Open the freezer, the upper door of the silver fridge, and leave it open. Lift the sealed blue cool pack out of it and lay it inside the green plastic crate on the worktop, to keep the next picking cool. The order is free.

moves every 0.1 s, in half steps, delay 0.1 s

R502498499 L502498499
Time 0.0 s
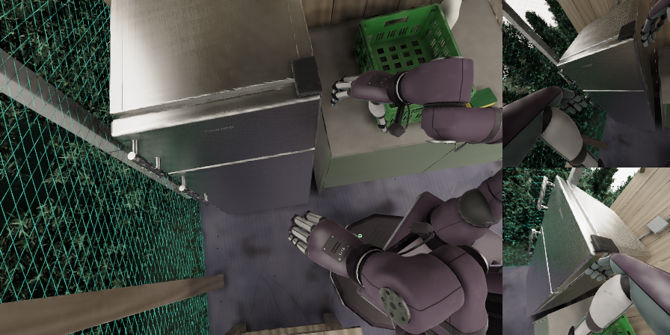C571 R540680339500600500421500561114t515476637i521609641m504609641r487610636l472611618e642671315 L516665263500600500579500439114t515524637i521391641m504391641r487390636l472389618e563675185

Lt508495502i500496499m500499500
Lt538472503i502482494m500491500r500495499l500499500
R502500499 Lt566435490i503471487m500467495r498482496l497494496
Lt560404465i505461476m500459490r497467489l494487491
Lt516394447i503475482m500455478r496463483l489479483
Lt482423457i502487490m500473483r497473484l490479481
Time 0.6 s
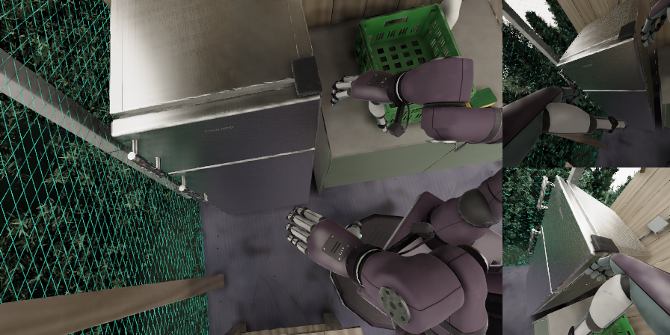C571 R540680339500600500421500561114t515476637i521609641m504609641r487610636l472611618e642671315 L516665263500600500579500439088t584461627i524359627m504359636r486370631l469385616e563675185

Lt473461478i501492491m500489490r498486489l494490491
Lt486489495i501498498m500500499r499493493l498496496
Lt496497499i499522512m500516510r500502501l499497496
Lt503503502i497553516m501545518r502528516l501512508
Lt503504504i496562503m501568510r503556516l505538514
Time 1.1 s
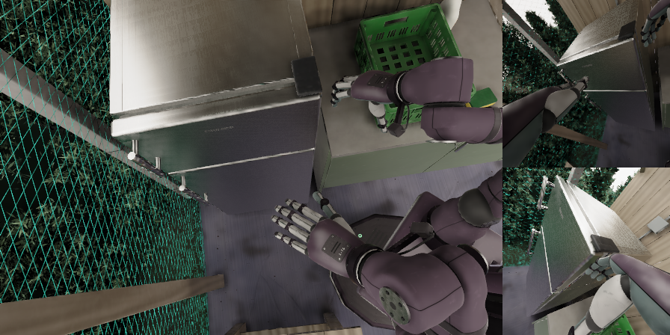C571 R540680339500600500421500561114t515476637i521609641m504609641r487610636l472611618e642671315 L516665263500600500579500439026t566385585i526350618m504338623r483342614l460367601e563675185

Lt509507504i498547491m501559496r504564502l508556505
Lt503504502i499524491m500532492r503547490l507545494
Lt499500500r501524491
Lt500501500m500505497
L502500499t501501500l500504496
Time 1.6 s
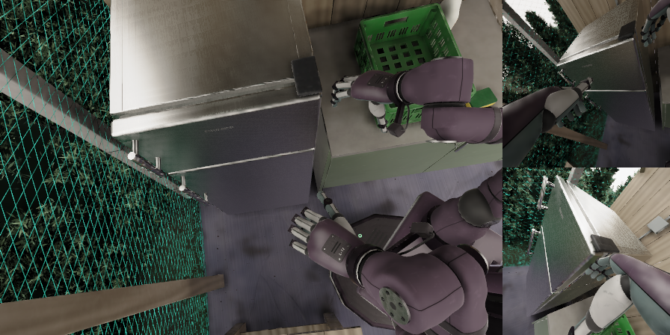C571 R540680339500600500421500561114t515476637i521609641m504609641r487610636l472611618e642671315 L517665263500600500579500439000t572391589i523419619m505412629r487417622l468427608e563675185

R506498500 L492502502506500498500
R513498503 L474504505513498495500
R529498507 L449508511522498490500
R545500513 L423514516531496486500
R556500518 L407520522537494482500
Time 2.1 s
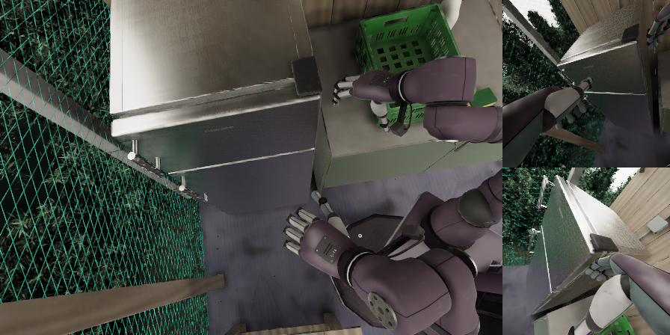C571 R542680339500600500421500561114t515476637i521609641m504609641r487610636l472611618e644671315 L513666264503600506580501440000t572391589i522420619m505416627r487422621l469432603e563675184

R561498519 L397524525541494481500
R554498517 L395526527543492483500
R541498514 L395526525543492483500
R527498508 L395528525544492485500
L395528525544490485500
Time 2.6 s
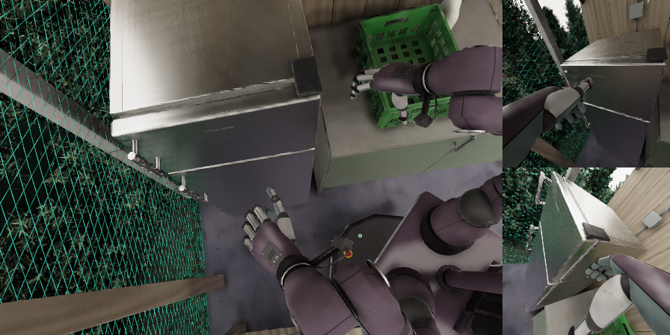C571 R553680343500600500421500561114t515476637i521609641m504609641r487610636l472611618e654673317 L492671271516593534583507444000t572391589i522420619m505416627r487422621l469432603e561675186

L395530527544488485500
L397530527544488485500
L398532529544486485500
L400532528542486487500
L400532530542484487500
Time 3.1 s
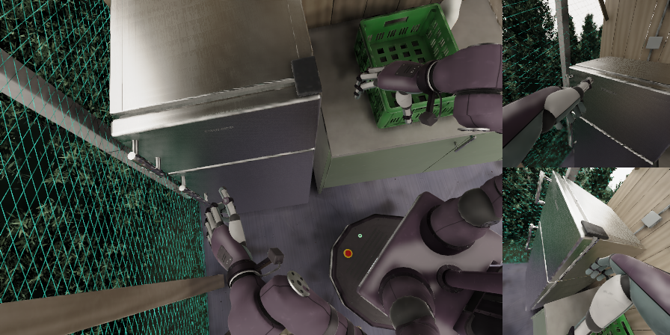C571 R554680343500600500421500561114t515476637i521609641m504609641r487610636l472611618e655673317 L472676278523577559587512452000t572391589i522420619m505416627r487422621l469432603e555674193

L402532529542482487500
L401532532542482485500
L401534534542482485500
L400534536540482486500
L398534539542480487500
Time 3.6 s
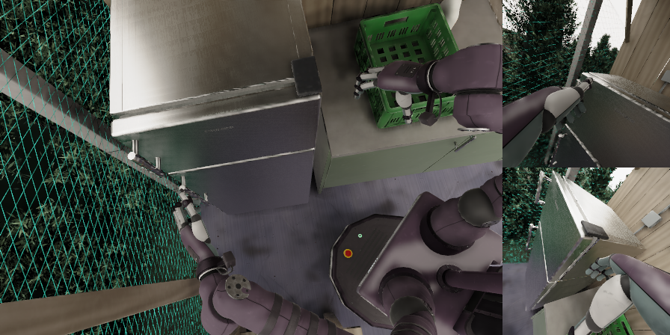C571 R554680343500600500421500561114t515476637i521609641m504609641r487610636l472611618e655673317 L450682287522553582593514466000t572391589i522420619m505416627r487422621l469432603e546675204

L397534539542480487500
L395534542542482487500
L396536544542482487500
L396536546542482487500
L397538547542482487500
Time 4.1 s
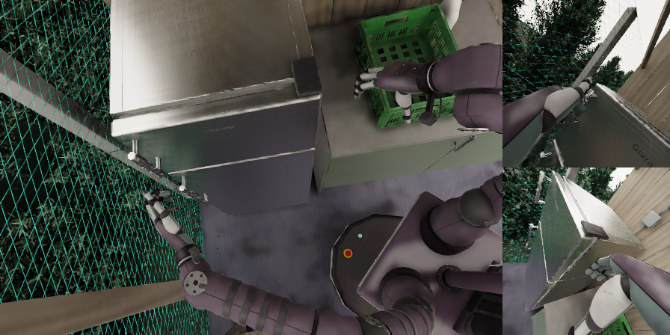C571 R554680343500600500421500561114t515476637i521609641m504609641r487610636l472611618e655673317 L425689298513521597598512484000t572391589i522420619m505416627r487422621l469432603e530682215

L399536549542482487500
L402536554543482489500
L408532559543482489500e424584549
L420526560539482490500e434582548
L438518555533484491500e449572544
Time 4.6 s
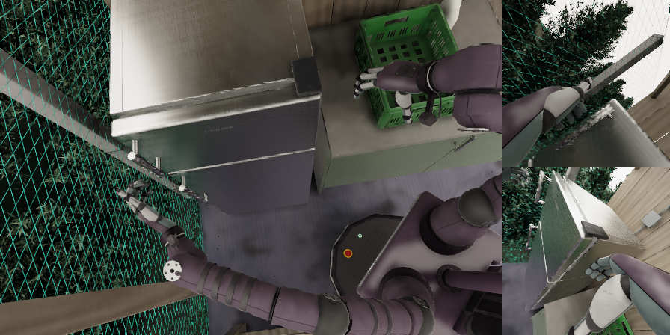C571 R554680343500600500421500561114t515476637i521609641m504609641r487610636l472611618e655673317 L402696309501491600600505499000t572391589i522420619m505416627r487422621l469432603e513697225

L463510541523488494500e467550531
L483502523
hold
hold
hold
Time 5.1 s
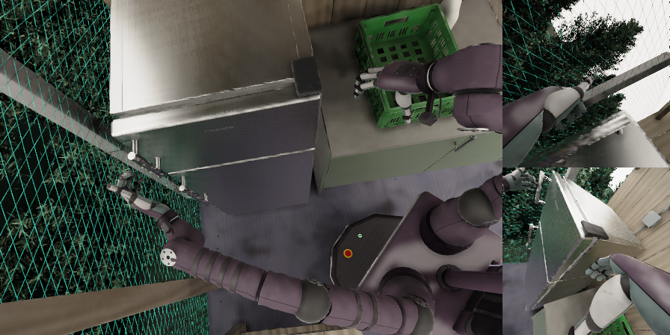C571 R554680343500600500421500561114t515476637i521609641m504609641r487610636l472611618e655674317 L393698317493476597600500507000t572391589i522420619m505416627r487422621l469432603e506707231

hold
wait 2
L506496498
R506498498 L508494498
hold
hold
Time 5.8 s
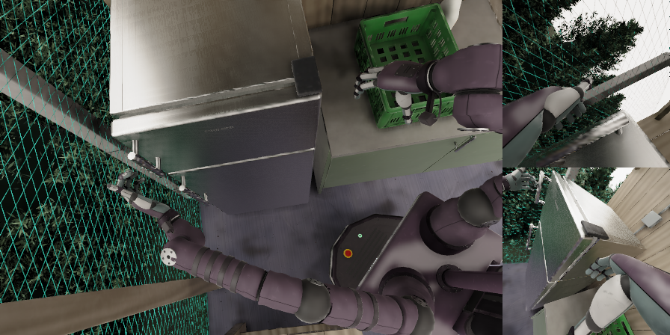C571 R554680343500600500421500561114t515476637i521609641m504609641r487610636l472611618e655674317 L393698317493475597600500507000t572391589i522420619m505416627r487422621l469432603e506706231

hold
hold
L503492518502498501500
L506486538502494501500
L513482559502492501500
L523482566502492499500
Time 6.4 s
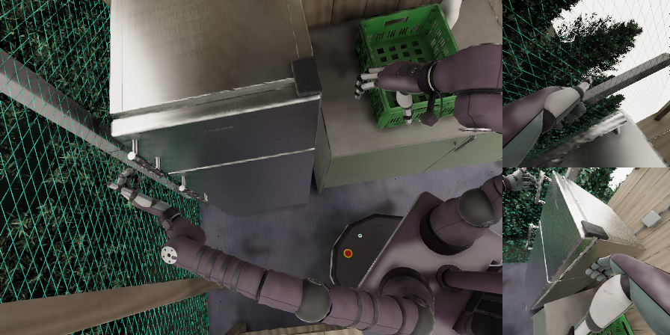C571 R554680343500600500421500561114t515476637i521609641m504609641r487610636l472611618e655674317 L393697319492475596600500508000t572391589i522420619m505416627r487422621l469432603e506707232

L537486556
L549490537
L550492510
L544496487500498500500
L534500462500496500500
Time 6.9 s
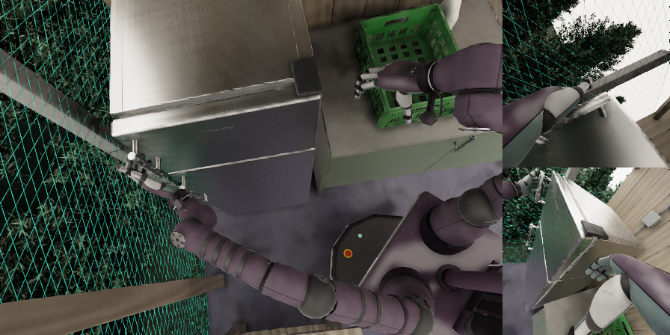C571 R555680343500600500421500561114t515476637i521609641m504609641r487610636l472611618e655674317 L400694329488474596599500512000t572391589i522420619m505416627r487422621l469432603e509703233

L528500441500494500500
L536500414498488499500
L546498389497484497500l501507498
R507496496 L555498378497480495500l501507498
R502500501 L562498383499482496500l501505498
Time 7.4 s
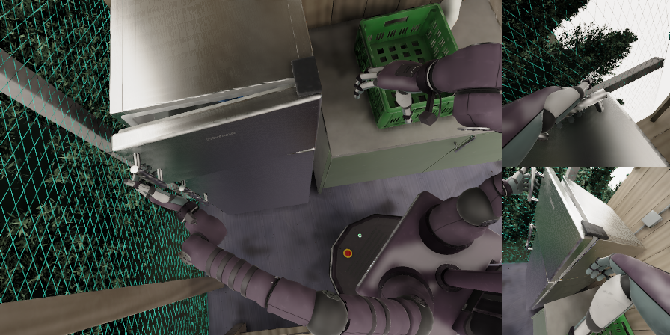C571 R554680344500600500421500561114t515476637i521609641m504609641r487610636l472611618e655674317 L405694320486473595599502515000t572391589i522420619m505416627r487422621l468429603e515693222

L568500389499482496500l501504499
L575500390499484498500
L582498392499484498500
R504498499 L586498393499484498500
L592498400501484498500
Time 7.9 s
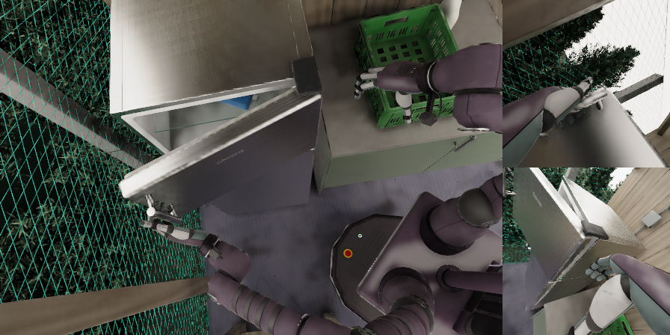C571 R554680343500600500421500561114t515476637i521609641m504609641r487610636l472611618e655674317 L417695294473474593596501528000t572391589i522420619m505416627r487422621l469433602e532681207

L595498405502484499500
L598498415502486499500l500501500
L590498425499488498500
L552498437499490498500l499500501
L506498445500492500500
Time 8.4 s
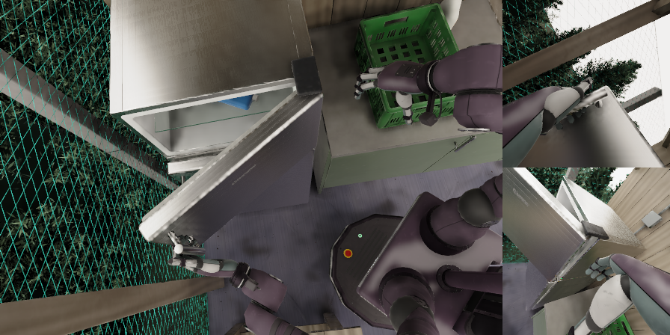C571 R554680343500600500421500561114t515476637i521609641m504609641r487610636l472611618e655674317 L435695273462474589592501539000t572391589i522420619m505416627r487422621l469433602e553675192

L465502439501490502500
L447504431501490502500l500499500
L445506430499490502500
R504498499 L451504438499490502500
L469500460
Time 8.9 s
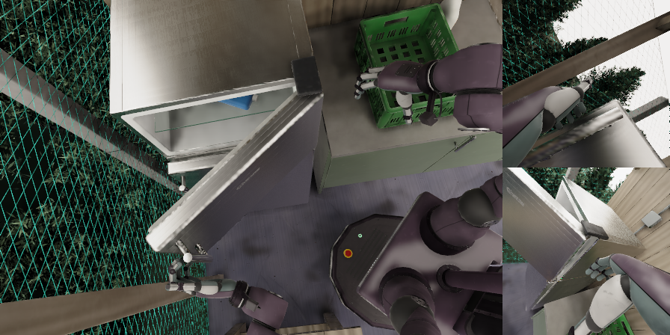C571 R554680343500600500421500561114t515476637i521609641m504609641r487610636l472611618e655674317 L431695258456474586589501546000t572391589i522420619m505416627r487422621l469433603e554675191

hold
hold
hold
R502500499 L504498499
R502506499 L504504499
R502520499e502518499 L502518499e500518500
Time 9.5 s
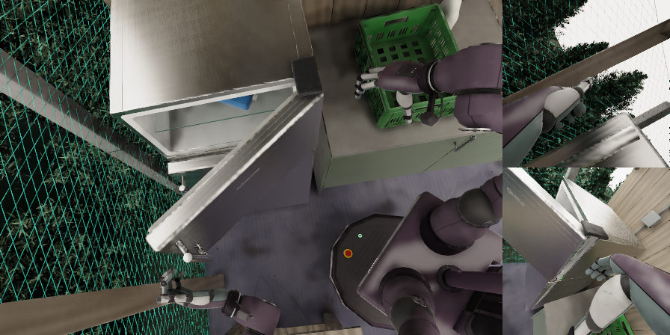C571 R555680343500600500421500561114t515476637i521609641m504609641r487610636l472611618e655674317 L427696253453474585587502549000t572391589i522420619m505416627r487422621l469433603e552676191

R504536501e502536499 L502536499e500536500
R504552501e502552501 L502552501e500550500
R502562501e507556502 L502562499e496554501
R502560499e504554501 L502560499e496554501
R502554499e502552499 L502554499e498552501
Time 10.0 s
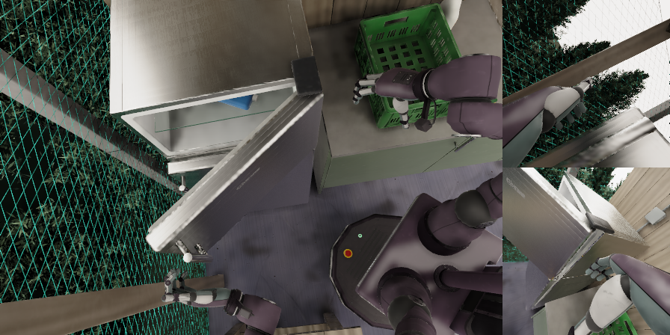C571 R555689343500600500421500561114t515476637i521609641m504609641r487610636l472611618e656681317 L427704253453474585587502549000t572391589i522420619m505416627r487422621l469433603e551683192

R504550499e500552500 L504548499e502552499
R504548499e500552500 L504548501e502552499
R504552499e500552500 L504550501e502552499
R502550499e500552500 L502548499e502552499
R502552499e500552500 L502550499e500552500
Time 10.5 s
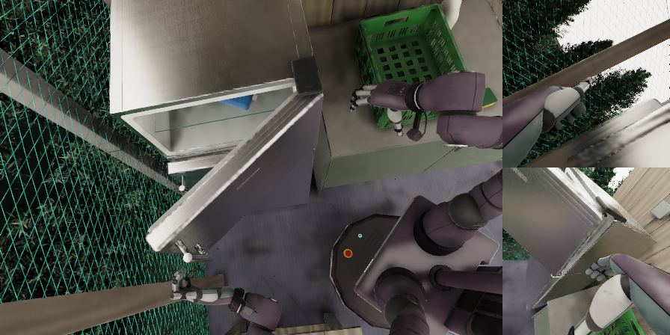C571 R555699343500600500421500561114t515476637i521609641m504609641r487610636l472611618e656692317 L427715253453474585587502549000t572391589i522420619m505416627r487422621l469433603e551694192

R502550499e500552500 L502548499e500552500
R504548501e498552501 L502548499e502552499
R504540501e494552500 L502540499e506552498
R504526499e492540500 L502526499e506542498
R502512499
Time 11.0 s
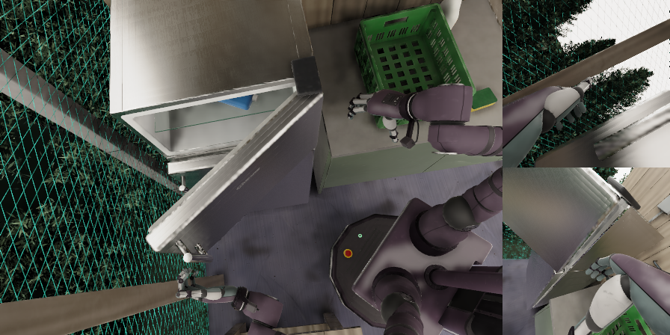C571 R555710343500600500421500561114t515476637i521609641m504609641r487610636l472611618e656703317 L427726253453474585587502549000t572391589i522420619m505416627r487422621l469433603e551705192

hold
hold
hold
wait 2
L495492512497508503500
L484482525493516506500
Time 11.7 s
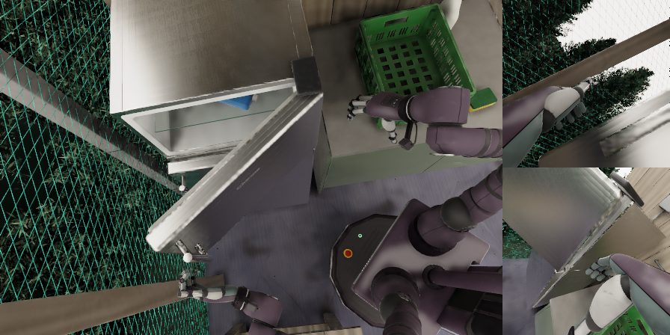C571 R555713343500600500421500561114t515476637i521609641m504609641r487610636l472611618e655706317 L427728253453474585587502549000t572391589i522420619m505416627r487422621l469433603e552708192

L469470541488528509500
R502500499 L458464552484536510500
L457460557485542512500
L460458554485542512500
L467456548487544512500
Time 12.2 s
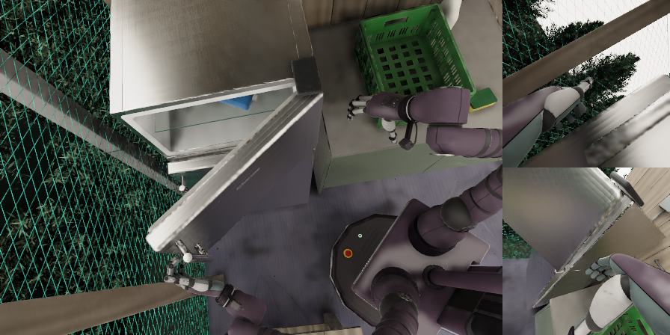C571 R554713343500600500421500561114t515476637i521609641m504609641r487610636l472611618e655706317 L421723262473479594595511529000t572391589i522420619m505416627r487422621l469433603e542710197

L472454544488544511500
L479456539490544511500
L488456532493544512500
L496456526495544514500
L506458521498544515500
